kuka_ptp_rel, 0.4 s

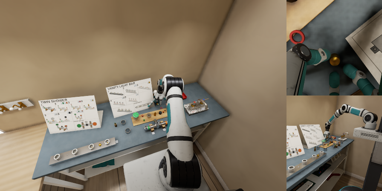R joints 20 68 64 5 51 -21, 678 -207 27, -4 8 -100, 100 -4 -4, 30, tips 0 -23 146, 113 -37 129, 14 19 147, -13 19 146, -113 -37 129. Torso joints 863. Base. Camera 21 161 911, 66 -21 -72, -30 -95 0

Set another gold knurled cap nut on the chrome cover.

PTP_REL {A1 -0.09, A2 0.73, A3 0.01, A4 0.06, A5 -0.75, A6 0.00}
GRIP(30.6)
